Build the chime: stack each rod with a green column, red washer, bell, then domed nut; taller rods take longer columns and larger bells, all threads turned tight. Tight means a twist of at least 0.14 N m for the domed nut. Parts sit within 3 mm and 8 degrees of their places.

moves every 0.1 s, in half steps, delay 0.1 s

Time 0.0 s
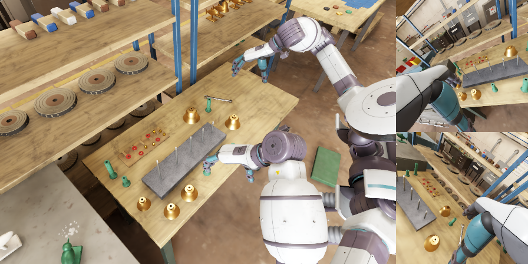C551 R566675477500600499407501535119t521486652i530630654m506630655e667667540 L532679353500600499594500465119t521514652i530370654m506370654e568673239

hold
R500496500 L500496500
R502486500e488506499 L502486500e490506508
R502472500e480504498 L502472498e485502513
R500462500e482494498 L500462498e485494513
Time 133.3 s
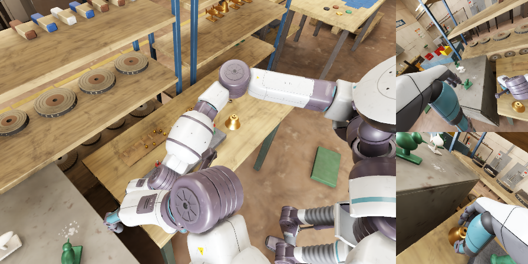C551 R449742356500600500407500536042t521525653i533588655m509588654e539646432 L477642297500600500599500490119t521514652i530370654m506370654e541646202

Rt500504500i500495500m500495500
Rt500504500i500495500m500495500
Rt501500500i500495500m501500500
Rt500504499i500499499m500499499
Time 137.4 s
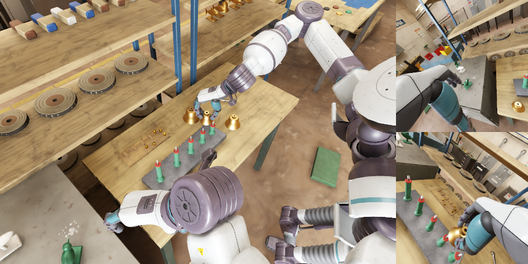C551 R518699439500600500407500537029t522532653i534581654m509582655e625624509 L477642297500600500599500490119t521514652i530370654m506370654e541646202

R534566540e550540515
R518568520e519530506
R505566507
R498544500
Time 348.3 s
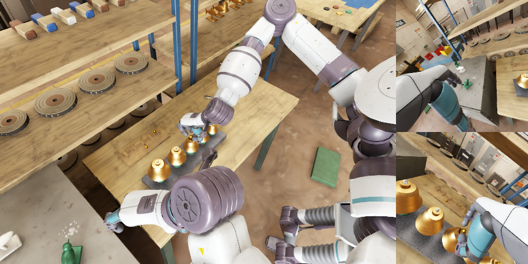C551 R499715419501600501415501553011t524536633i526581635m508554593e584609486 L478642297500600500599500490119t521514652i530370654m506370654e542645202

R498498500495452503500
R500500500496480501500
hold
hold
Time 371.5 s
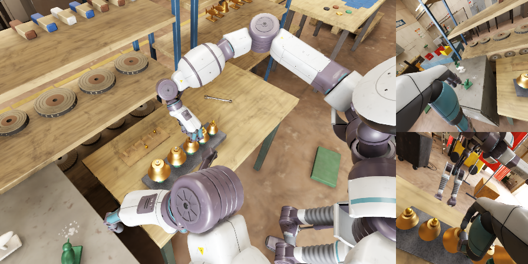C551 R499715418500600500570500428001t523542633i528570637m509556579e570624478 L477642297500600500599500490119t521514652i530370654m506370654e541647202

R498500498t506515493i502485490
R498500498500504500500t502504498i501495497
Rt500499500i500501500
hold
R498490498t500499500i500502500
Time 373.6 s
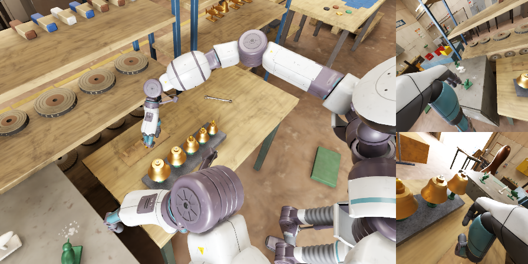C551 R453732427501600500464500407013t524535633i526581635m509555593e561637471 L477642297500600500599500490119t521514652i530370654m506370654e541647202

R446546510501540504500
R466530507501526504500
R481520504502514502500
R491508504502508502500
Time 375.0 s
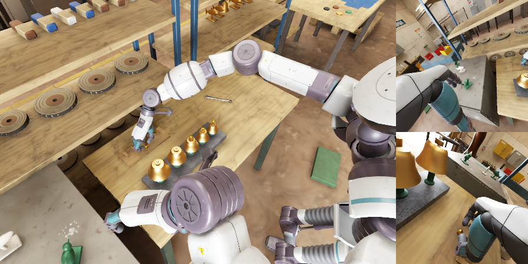C551 R442745430499600500440500420013t524535633i526581635m509555593e557644466 L478642297500600500599500490119t521514652i530370654m506370654e541647202

R500516498
R500504500
hold
hold
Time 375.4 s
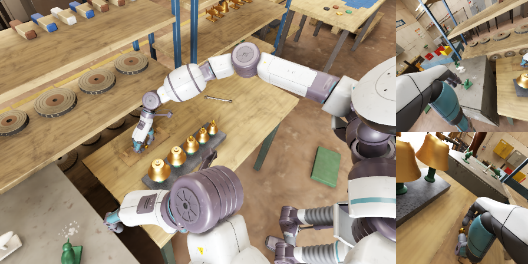C551 R442747430499600500440500420013t524535633i526581635m509555593e556647465 L477642297500600500599500490119t521514652i530370654m506370654e541647202

Rt500501500i500498500
Rt500504500i500495500
hold
Rt500504500i500495500
Ri501495500
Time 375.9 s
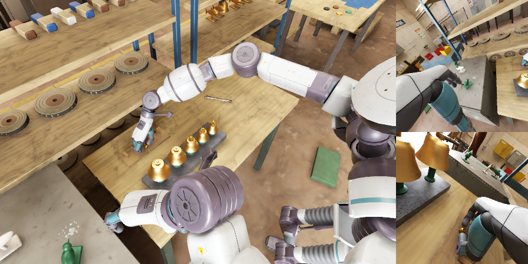C551 R442747430499600500440500420008t524538633i526577635m509555593e556647465 L477642297500600500599500490119t521514652i530370654m506370654e541647202

Ri501495500
Rt500502500i501495500
Rt500503500i500495500
Rt500504500i500495500
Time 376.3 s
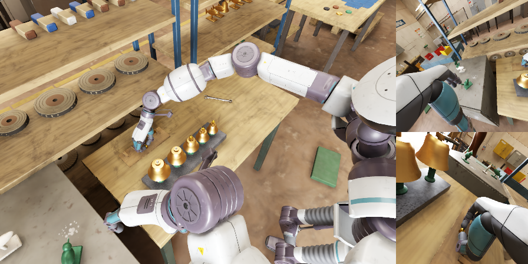C551 R442747430499600500440500420002t524540633i527572635m509555593e556647465 L477642297500600500599500490119t521514652i530370654m506370654e541647202

Rt500501499i500499499
Rt501505497i501496497m500500497
Rt501508495i501493495m500499496
hold
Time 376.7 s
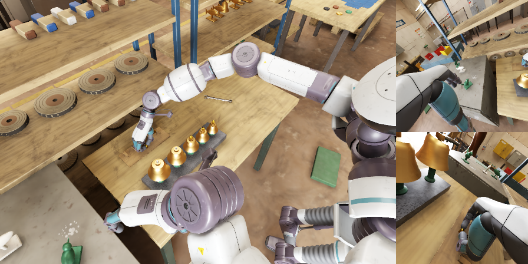C551 R442747430499600500440500420000t524541633i527570635m509555592e556647465 L477642297500600500599500490119t521514652i530370654m506370654e541647202

Rt501509497i502491496m500500496
Rm500500496
Rm500500496
Rm500500496
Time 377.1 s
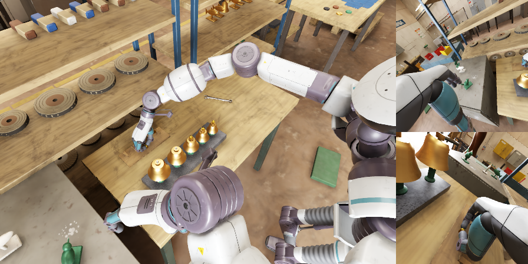C551 R442747430499600500440500420000t524543633i528570636m509554587e556647465 L477642297500600500599500490119t521514652i530370654m506370654e541647202

hold
Ri501491495m500500496
R500494498
R500484498m500501497
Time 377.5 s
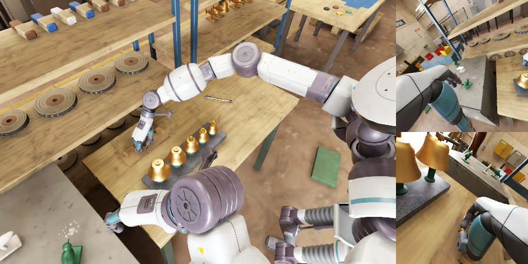C551 R442747430499600500440500420000t524543633i528570636m509554582e556647465 L477642297500600500599500490119t521514652i530370654m506370654e541647202

R500464498500496500500
R505450497500490500500e502466500
R510442494500476500500
R514442491500460500500
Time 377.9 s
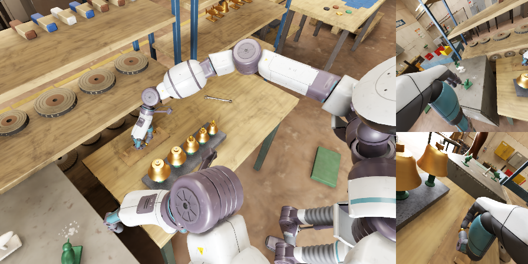C551 R443741429499600500443500418000t524543633i527570636m509555580e557642466 L477642297500600500599500490119t521514652i530370654m506370654e541647202

R520458486500446498500
R522468484500436498500
R524476485498432498500
R524476485498432498500
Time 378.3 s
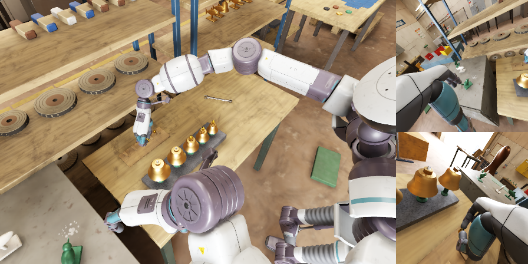C551 R447731426498600501476500403000t524543633i527570636m509555580e554642463 L478642297500600500599500490119t521514652i530370654m506370654e541646202

R524478485500430498500
R526478483502430498500
R526478483501430496500
R524478485501430496500
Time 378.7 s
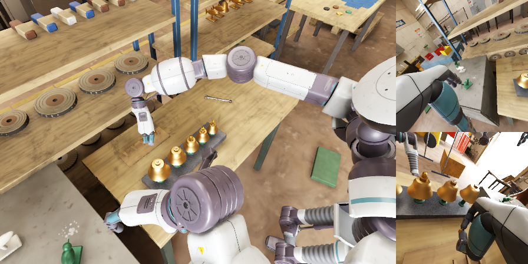C551 R452726423497600499525500403000t524543633i527570636m509555580e548645453 L477642297500600500599500490119t521514652i530370654m506370654e541646202

R524480485503430497500
R524478485502432498500
R526476483502432498500e478480452
R528476484503430497500e485474458
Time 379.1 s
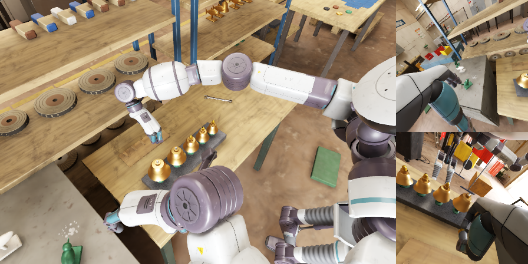C551 R457721420498600499569500427000t524543633i527570636m509555580e543644441 L477642297500600500599500490119t521514652i530370654m506370654e541646202

R526476483503430497500e488468462
R524478483502430498500
R524476485502430498500
R526478483500430498500
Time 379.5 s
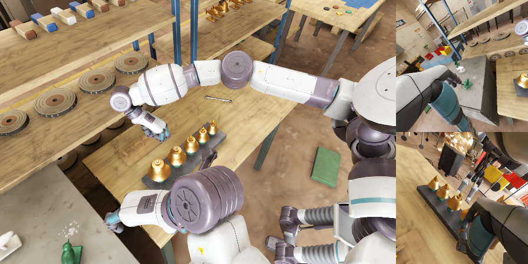C551 R462716416499600499595501470000t524543633i527570636m509555580e541637436 L477642297500600500599500490119t521514652i530370654m506370654e541647202

R526478483500430498500
R526476483502432498500
R526476485502432498500
R526476483500432500500e514442509
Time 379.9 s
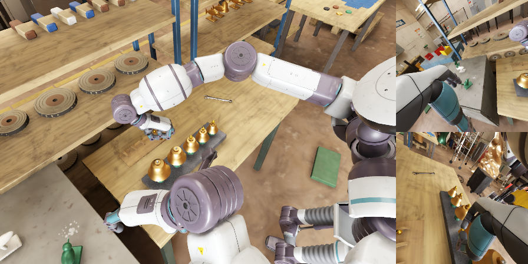C551 R467711413499600499598501520000t524543633i527570636m509555580e542627436 L477642297500600500599500490119t521514652i530370654m506370654e541647202

R526476483500432500500e516442510
R524474485500432500500e520440511
R526480485500432498500
R524472485502432500500
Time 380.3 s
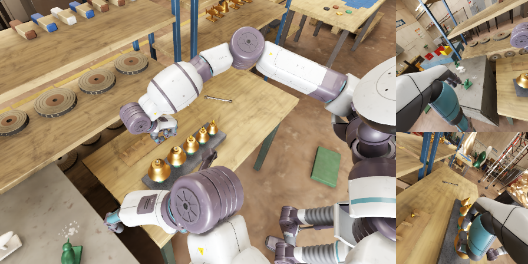C551 R473707409500600499576501565000t524543633i527570636m509555580e546616438 L478643297500600500599500490119t521514652i530370654m506370654e541647202

R526476483500432500500
R526476483500432500500
R524476483500432500500
R524480485500434500500e535454528
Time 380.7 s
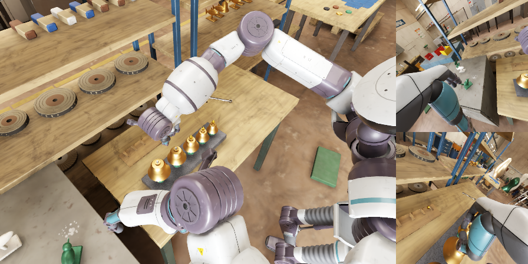C551 R478701406501600500534500594000t524543633i527570636m509555579e551605443 L477642297500600500599500490119t521514652i530370654m506370654e541647202

R522490486498442500500
R519504488498452500500
R515526489500464500500
R508540494500476502500
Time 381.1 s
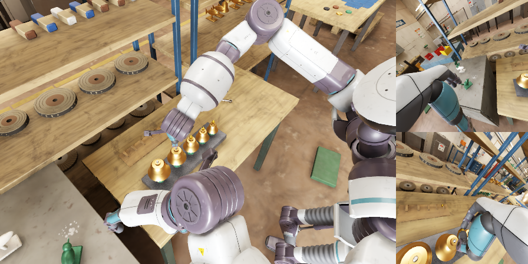C551 R483699403501600500492500600000t524543633i527570636m509555579e557598449 L478642297500600500599500490119t521514652i530370654m506370654e541647202

R503538495498488502500
R500524498
R500510498500498500500
R502504500
